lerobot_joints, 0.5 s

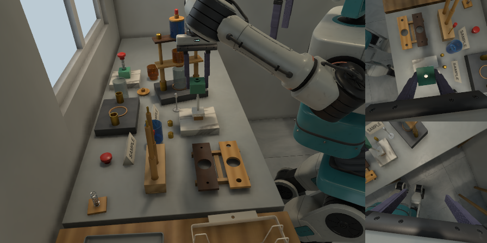R joints -13 137 46 120 -38 87 -127, 306 -212 288, 0 0 -100, 0 -100 0, 128. L joints 120 15 -115 81 -59 92 0, 468 112 172, -11 17 -98, 83 56 1, 51. Torso joints 278. Base. Camera 37 827 636, 46 -66 -60, -84 -55 -4
{"right_j1.pos": -12.7, "right_j2.pos": 136.6, "right_j3.pos": 46.4, "right_j4.pos": 119.5, "right_j5.pos": -38.5, "right_j6.pos": 86.6, "right_j7.pos": -127.1, "right_grip.pos": 100, "left_j1.pos": 119.9, "left_j2.pos": 15.2, "left_j3.pos": -115.4, "left_j4.pos": 80.7, "left_j5.pos": -58.6, "left_j6.pos": 92.0, "left_j7.pos": 0.5, "left_grip.pos": 40, "t1.pos": 278.2, "forward.pos": 0.0, "left.pos": 0.0, "turn_left.pos": 0.0}

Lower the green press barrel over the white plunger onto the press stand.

{"right_j1.pos": -12.7, "right_j2.pos": 136.5, "right_j3.pos": 46.4, "right_j4.pos": 119.6, "right_j5.pos": -38.5, "right_j6.pos": 86.6, "right_j7.pos": -127.1, "right_grip.pos": 100, "left_j1.pos": 116.9, "left_j2.pos": 15.2, "left_j3.pos": -116.8, "left_j4.pos": 82.5, "left_j5.pos": -60.5, "left_j6.pos": 88.2, "left_j7.pos": 3.8, "left_grip.pos": 34, "t1.pos": 278.2, "forward.pos": -0.3, "left.pos": 0.0, "turn_left.pos": 0.0}
